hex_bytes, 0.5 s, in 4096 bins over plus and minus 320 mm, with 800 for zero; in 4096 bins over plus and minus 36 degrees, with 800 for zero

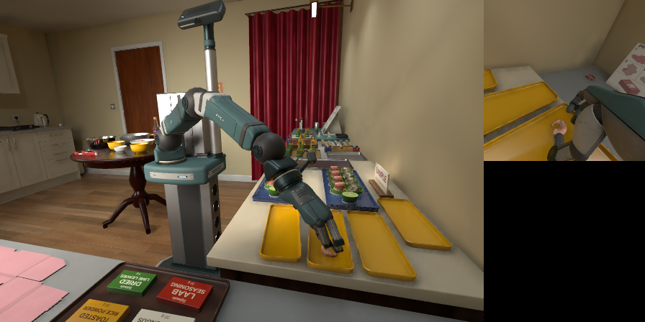R 169 287 443, 37 92 7, 17 1 -98, 28, tips 16 17 107, 16 77 108, 6 43 74. Base. Camera 314, -1 23 97, 100 4 0

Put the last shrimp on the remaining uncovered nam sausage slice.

7EB7FE8467EE7FE7EEB51800800800800800800800800800800800800
